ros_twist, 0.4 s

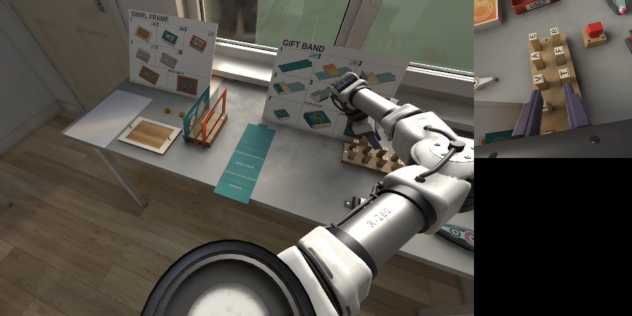R 668 -495 95, -32 -62 -72, -89 45 1, 28. Base. Camera 245 -7 616, 61 -6 -79, -9 -100 0

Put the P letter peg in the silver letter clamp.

twist: {linear: {x: 0.033, y: -0.015, z: -0.016}, angular: {x: 0.00, y: 0.00, z: 0.00}}
gripper: {position: 0.028}
cmd_vel: {linear: {x: 0.000, y: 0.000}, angular: {z: 0.000}}
